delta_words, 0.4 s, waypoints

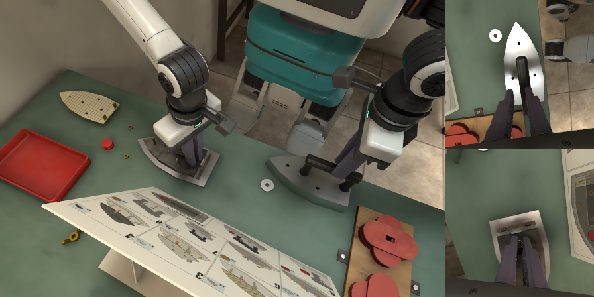R -47 542 303, 0 100 0, -71 0 -70, 9. L 255 459 241, 0 100 0, 40 0 92, 21. Base. Camera 580, 3 86 52, 100 -4 0

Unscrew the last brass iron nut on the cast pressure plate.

R up 3 away 1 ccw 45 close 3 L right 0 B500500500
